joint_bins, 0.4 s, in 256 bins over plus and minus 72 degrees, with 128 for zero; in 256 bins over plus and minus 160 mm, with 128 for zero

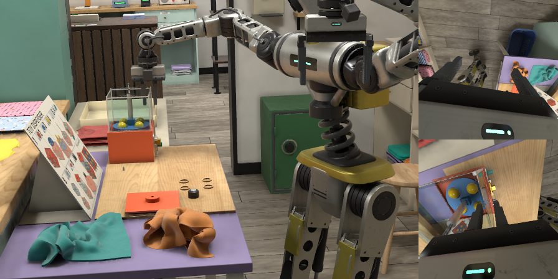R joints 34 104 -47 81 -76 81 96, 290 -629 202, 0 0 -100, -90 44 0, 24. L joints 169 66 -140 92 -62 114 -103, 340 420 444, 0 0 -100, 84 -54 0, 110. Torso joints 473. Base. Camera 1163 1461 697, -45 -85 -27, -88 47 -4

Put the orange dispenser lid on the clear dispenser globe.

128 129 148 130 125 147 129 55 128 128 128 128 128 128 128 255 128 128 128 128
